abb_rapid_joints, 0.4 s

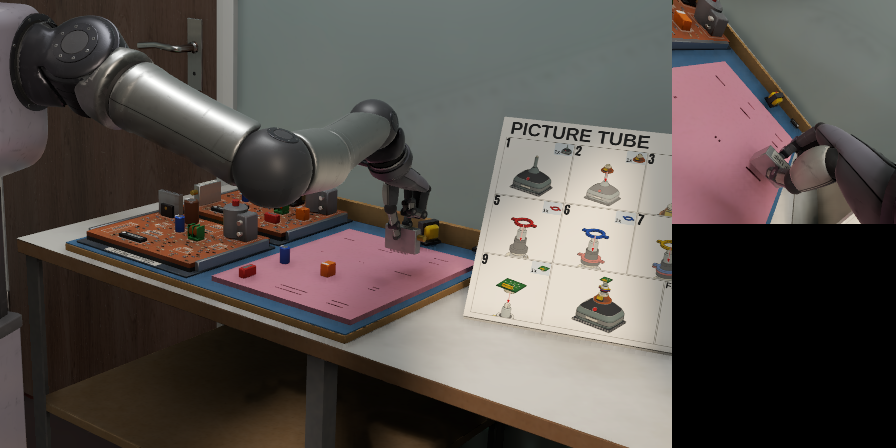R joints 137 115 43 106 57 58 -155, 402 -480 90, 0 0 -100, 93 -38 0, 2, tips 13 29 104, 14 49 105, 5 37 55, -8 34 49. Torso joints 741. Base. Camera -1088 -855 550, 91 29 -28, 31 -95 3
MoveAbsJ [136.9,115.0,42.7,106.4,57.0,57.8,-155.0], vmax, fine, tool0;
g_MoveTo 1.8;
Set_thumb [12.8,28.9,104.3];
Set_index [13.7,49.4,105.4];
Set_middle [5.2,37.2,55.2];
Set_ring [-8.2,33.9,49.2];
Set_torso [740.8];
Set_base [0.0,0.0,0.0];

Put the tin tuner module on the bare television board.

MoveAbsJ [138.7,110.7,42.4,123.0,46.7,75.6,-124.7], vmax, fine, tool0;
g_MoveTo 0.0;
Set_thumb [16.5,51.0,95.2];
Set_index [17.4,28.0,94.8];
Set_middle [5.2,37.2,53.2];
Set_ring [-8.2,34.9,47.2];
Set_base [0.1,0.0,0.0];
